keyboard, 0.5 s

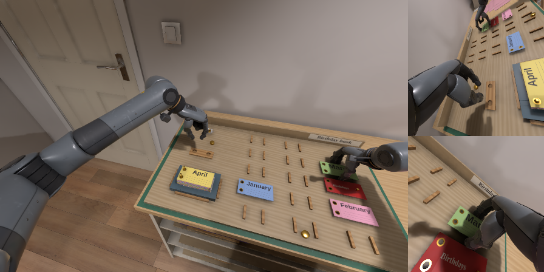R 509 530 386, -1 100 -1, 26 1 96, 64, tips 17 7 124, 27 87 125, 6 87 124, -13 40 67. L -26 437 471, 0 100 0, -97 0 -25, 7, tips 17 -29 123, 25 -63 125, 6 -44 75, -13 -40 67. Base. Camera 559, 0 68 73, 100 0 0

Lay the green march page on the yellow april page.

R> x22 thumb 0 8 0 index 0 -5 -1 middle 0 -4 -1 ring 0 0 -1
